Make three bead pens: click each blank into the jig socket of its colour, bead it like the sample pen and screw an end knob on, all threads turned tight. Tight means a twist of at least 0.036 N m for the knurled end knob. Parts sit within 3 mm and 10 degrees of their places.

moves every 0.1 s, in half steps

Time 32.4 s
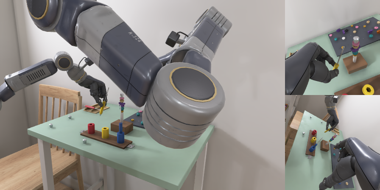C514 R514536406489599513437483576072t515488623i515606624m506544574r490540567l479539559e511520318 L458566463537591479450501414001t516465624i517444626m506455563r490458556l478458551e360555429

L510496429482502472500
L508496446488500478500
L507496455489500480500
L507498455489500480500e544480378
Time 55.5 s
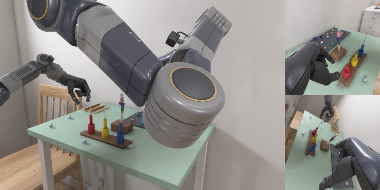C514 R514536406489599513437483576072t515488623i515606624m506544574r490540567l479539559e511520318 L435560463536583456411517458014t515473625i515432626m506456574r490460566l478461560e364558414

L434422532553514488500e482496519
L432424531553514490500
L434426530551516490500
L437428529551516490500
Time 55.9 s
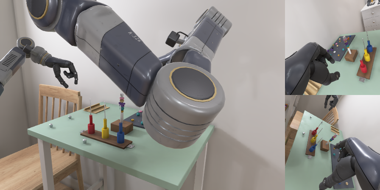C514 R514536406489599513437483576072t515488623i515606624m506544574r490540567l479539559e511520318 L421544471540591488409537479014t515473625i515432626m506456574r490460566l478461560e360557419

L447438525543512491500
L458454520533510491500
L476476511517506495500
L490492503
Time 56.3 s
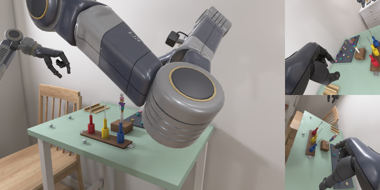C514 R514535406489599513437483576072t515488623i515606624m506544574r490540567l479539559e511520318 L414536475544590504410544493014t515473625i515432626m506456574r490460566l478461560e356556423

L498498499500500500500
hold
hold
R498498499
Re506502500 L498498501e493506512
